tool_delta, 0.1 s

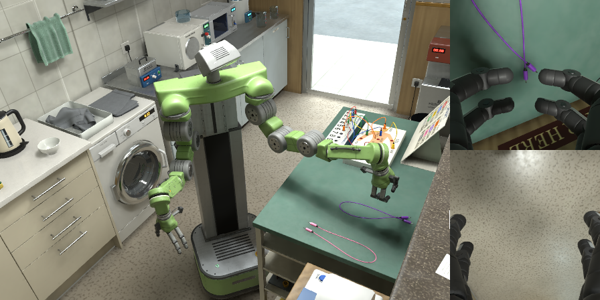R -349 1293 1196, 3 100 3, 71 0 -71, 126, tips 18 -74 147, 18 74 147, -18 74 147, -18 -74 147. L 562 1159 1249, 32 94 13, 67 -32 67, 24, tips 18 21 131, 18 -20 131, -18 -19 130, -18 19 131. Base. Camera 2111, -5 57 82, 100 9 0

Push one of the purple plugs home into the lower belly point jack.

R500500500t500500500i500500500m500500500r500500500 L489506521499496482495t500500500i500503499m500503499r500497499
